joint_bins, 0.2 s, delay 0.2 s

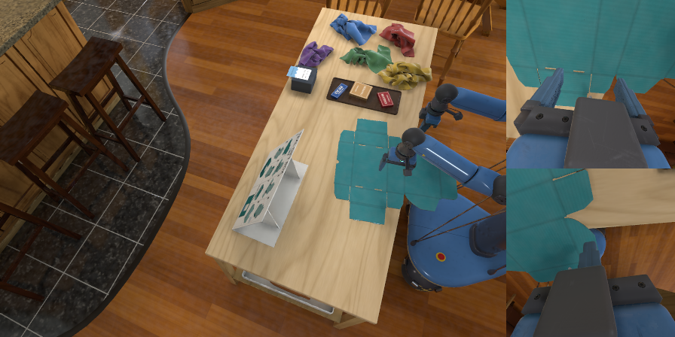R joints -2 -7 109 0 -103 2, 395 -207 114, 0 0 -100, 0 -100 0, 0. L joints -23 17 82 0 -99 -67, 501 34 119, -1 0 -100, -100 0 1, 90. Torso joints 724. Base. Camera 798 789 1296, 20 -45 -87, -96 -28 -7

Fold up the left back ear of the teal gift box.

128 128 128 128 128 128 0 128 128 128 128 128 128 244 128 131 116 131
